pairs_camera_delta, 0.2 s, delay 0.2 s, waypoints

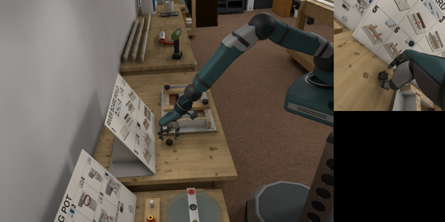R 9 119 1161, 7 87 49, -100 7 1, 28, tips 15 17 124, 15 77 126, 6 43 74. Base. Camera 732, -7 -84 -54

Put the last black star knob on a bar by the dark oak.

position x=+1 y=+16 z=+10 rotation rx=-0.4 ry=-0.1 rz=+0.1 grip=-1 thumb thumb_x=+0 thumb_y=+0 thumb_z=+0 middle middle_x=+0 middle_y=+0 middle_z=-1 | base forward=+0 left=+0 turn_left=+0.0
